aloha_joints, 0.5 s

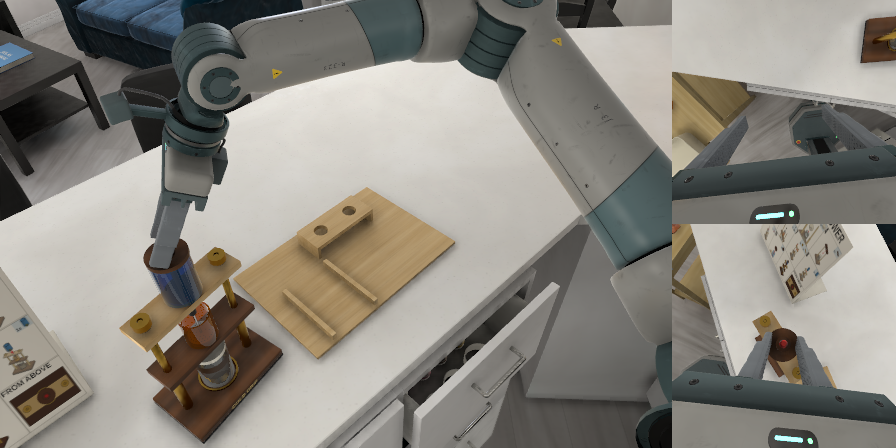R joints 118 36 -104 94 -73 64 10, 702 -121 352, 32 34 -88, 72 -70 0, 42. L joints 110 46 -97 103 105 -94 57, 590 260 276, 0 0 -100, 0 -100 0, 128. Torso joints 799. Base. Camera 230 130 829, 43 -58 -70, -84 -54 -7
[1.912, 0.798, -1.686, 1.797, 1.829, -1.643, 0.996, 1.00, 2.057, 0.633, -1.818, 1.640, -1.267, 1.112, 0.182, 0.33, 0.799, 0.000, 0.000, 0.000]

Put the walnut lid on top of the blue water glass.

[1.913, 0.798, -1.686, 1.799, 1.829, -1.643, 0.999, 1.00, 2.100, 0.705, -1.807, 1.710, -1.250, 1.147, 0.186, 0.33, 0.799, 0.000, 0.000, 0.000]
